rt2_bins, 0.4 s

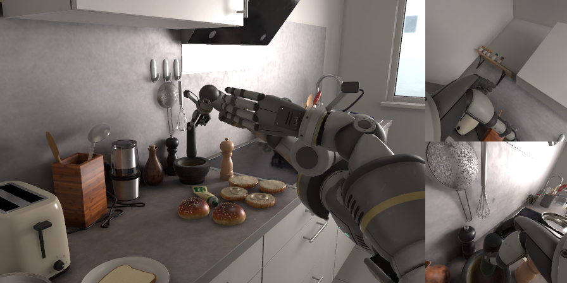R 573 -693 1143, 47 -22 -86, -42 -91 0, 28, tips 13 18 104, 21 59 105, 5 59 105, -9 36 47, -18 35 43. L 540 84 1356, 27 -96 4, -92 -27 -28, 81, tips 13 10 103, 18 -89 104, 3 -90 105, -11 -90 102, -24 -88 86. Camera 714 713 1443, -15 -96 -25, -99 16 0

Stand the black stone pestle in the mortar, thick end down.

0 127 130 119 130 131 128 212 128 128 128 128 128 128 128 128 128 128 128 128 128 128 128 128 128 128 128 128 128 0 128 128 128 128 128 128 128 128 128 128 128 128 128 128 128
